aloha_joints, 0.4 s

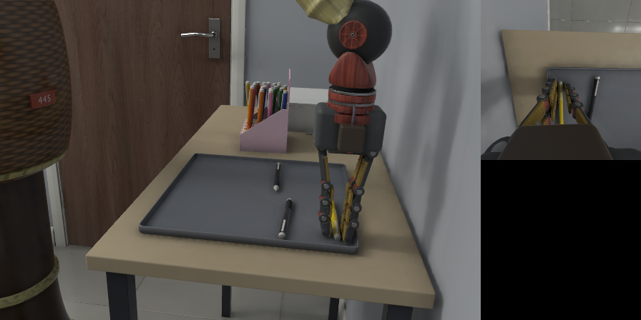R joints 2 69 19 46 -1 46 71, 792 -27 26, -1 -1 -100, -95 -30 1, 17. Torso joints 415. Base. Camera 893 -656 347, -36 87 -34, 92 39 2
[0.033, 1.207, 0.338, 0.803, -0.013, 0.794, 1.240, 0.13, 0.415, 0.000, 0.000, 0.000]

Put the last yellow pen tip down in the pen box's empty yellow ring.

[0.033, 1.208, 0.338, 0.803, -0.013, 0.794, 1.240, 0.01, 0.415, 0.000, 0.000, 0.000]
